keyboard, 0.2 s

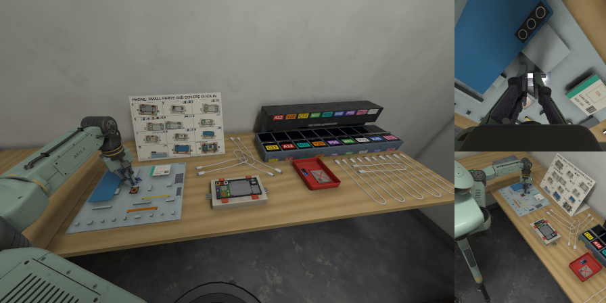R -395 494 439, 0 100 0, 63 0 77, 8. Base. Camera 518, 0 62 79, 100 0 0

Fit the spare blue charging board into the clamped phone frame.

> r18 x1
